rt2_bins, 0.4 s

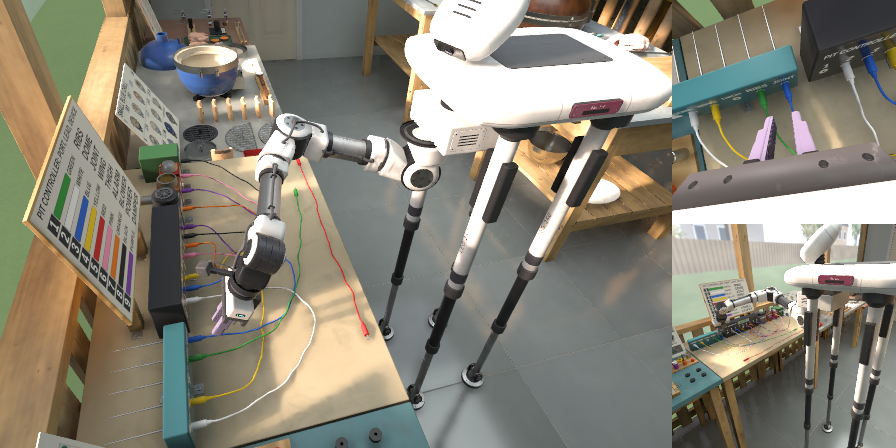R 812 280 104, 49 -4 -87, -9 -100 0, 23. Base. Camera 766 849 882, -25 -70 -67, -96 29 5

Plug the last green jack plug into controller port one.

0 94 62 129 128 128 77 201 128 128 128
